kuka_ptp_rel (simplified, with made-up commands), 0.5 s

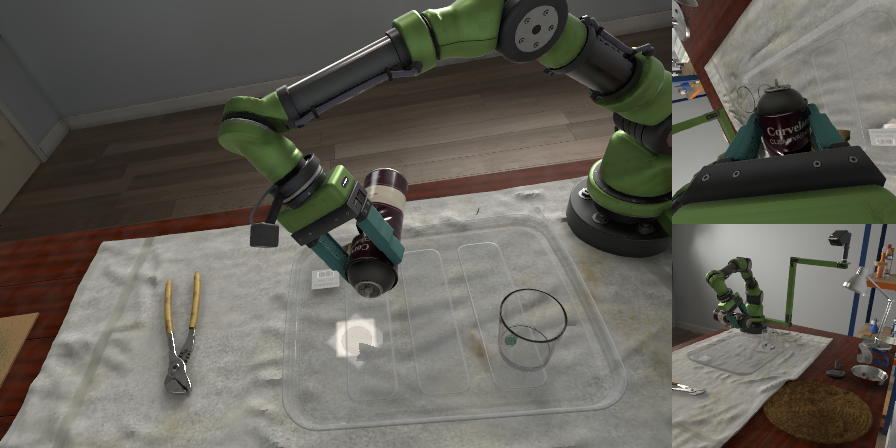R joints -14 46 -3 57 -24 131 68, 426 183 193, -50 27 -82, 82 -15 -55, 64. Camera 397 540 615, 12 -71 -69, -98 1 -18

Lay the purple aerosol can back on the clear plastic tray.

PTP_REL {A1 -1.76, A2 -3.96, A3 -1.44, A4 6.82, A5 6.06, A6 -25.57, A7 0.77}
GRIP(53.7)
